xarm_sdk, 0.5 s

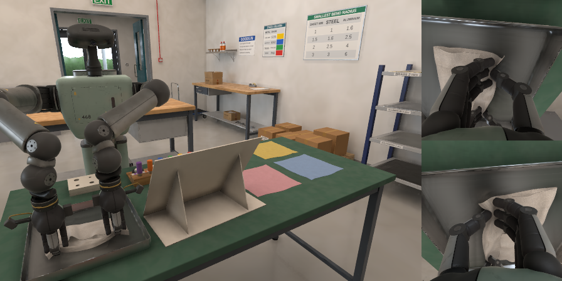R 630 -153 21, -8 0 -100, -99 -15 8, 3, tips 0 -9 143, 23 11 145, 0 11 146, -23 11 145. L 625 12 33, 0 0 -100, 99 13 0, 0, tips 0 6 143, 23 -4 145, 0 -11 147, -23 -4 145. Base. Camera 1372 21 537, -88 36 -30, 38 92 0
right.set_servo_cartesian([630.4, -153.4, 20.8, 175.5, 0.4, -81.6])
right.set_gripper_position(18)
right.move_thumb(0.0, -9.2, 142.8)
right.move_index(23.0, 11.0, 145.4)
right.move_middle(0.0, 11.1, 145.8)
right.move_ring(-23.0, 10.6, 145.4)
left.set_servo_cartesian([624.8, 11.7, 33.3, -179.9, -0.1, 97.4])
left.set_gripper_position(0)
left.move_thumb(0.0, 6.1, 143.5)
left.move_index(23.0, -4.0, 144.9)
left.move_middle(0.0, -10.9, 147.4)
left.move_ring(-23.0, -4.0, 144.6)
base.move(0.0, 0.0, 0.0)

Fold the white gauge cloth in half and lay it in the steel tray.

right.set_servo_cartesian([630.3, -153.1, 24.6, 176.4, 0.4, -81.9])
right.set_gripper_position(81)
right.move_thumb(0.0, -17.2, 144.4)
right.move_index(23.0, 15.7, 146.4)
right.move_middle(0.0, 15.3, 146.4)
right.move_ring(-23.0, 15.5, 146.7)
left.set_servo_cartesian([624.8, 11.7, 33.1, -179.9, -0.1, 97.4])
left.move_thumb(0.0, 0.4, 141.1)
left.move_index(23.0, -4.7, 144.9)
left.move_middle(0.0, -4.0, 144.4)
left.move_ring(-23.0, -3.4, 144.3)
base.move(-0.1, 0.0, 0.0)
